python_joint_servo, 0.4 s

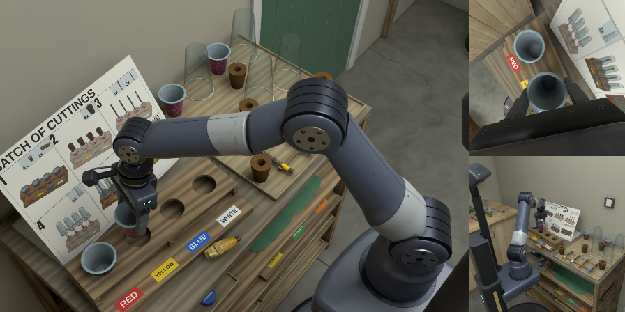R joints -34 45 64 9 63 -49, 520 348 151, 3 20 -98, 98 -18 0, 69. Torso joints 492. Base. Camera -55 625 1139, 43 -44 -79, -71 -71 1
arm.servo_j([-0.591, 0.781, 1.117, 0.163, 1.107, -0.861])
arm.gripper.move(0.069)
torso.move(0.492)
base.move(0.000, 0.000, 0.000)

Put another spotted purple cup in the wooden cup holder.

arm.servo_j([-0.592, 0.836, 1.164, 0.173, 1.008, -0.879])
arm.gripper.move(0.068)
